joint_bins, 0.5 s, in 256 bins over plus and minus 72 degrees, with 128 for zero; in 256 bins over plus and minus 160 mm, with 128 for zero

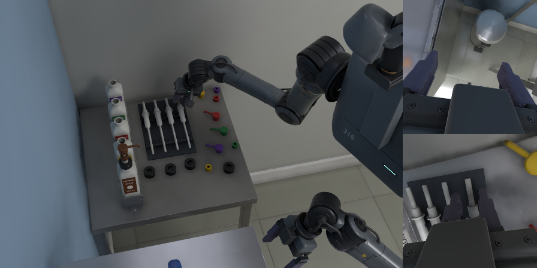R joints -12 14 73 87 -41 -65 88, 160 -748 805, 14 -38 -91, -88 38 -30, 28. L joints 12 19 -57 132 -1 -100 45, 349 -3 976, 47 -15 -87, -30 -96 0, 94. Torso joints 478. Base. Camera 864 371 2243, -36 -51 -78, -81 58 0

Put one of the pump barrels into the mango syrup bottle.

127 130 124 122 134 132 126 0 128 128 128 128 128 128 128 255 128 128 128 128
